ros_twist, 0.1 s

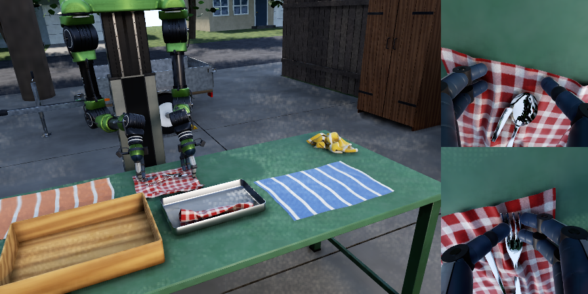R 477 -97 21, -1 0 -100, -98 20 1, 10, tips 0 -14 144, 12 16 146, -12 11 146. L 517 112 17, -1 0 -100, 100 7 -1, 66, tips 0 42 145, 12 -41 146, -12 -41 147. Base. Camera 1791 -231 673, -86 33 -39, 38 92 -5

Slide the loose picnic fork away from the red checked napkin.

right_twist: {linear: {x: -0.005, y: -0.014, z: 0.004}, angular: {x: 0.00, y: 0.00, z: 0.00}}
right_gripper: {position: 0.000}
right_thumb: {thumb_x: 0.000, thumb_y: 0.000, thumb_z: 0.000}
right_index: {index_x: 0.000, index_y: 0.000, index_z: 0.000}
right_middle: {middle_x: 0.000, middle_y: 0.000, middle_z: 0.000}
left_twist: {linear: {x: 0.000, y: 0.000, z: 0.000}, angular: {x: 0.00, y: 0.00, z: 0.00}}
left_gripper: {position: 0.067}
left_thumb: {thumb_x: 0.000, thumb_y: 0.000, thumb_z: 0.000}
left_index: {index_x: 0.000, index_y: 0.000, index_z: 0.000}
left_middle: {middle_x: 0.000, middle_y: 0.000, middle_z: 0.000}
cmd_vel: {linear: {x: 0.000, y: 0.000}, angular: {z: 0.00}}
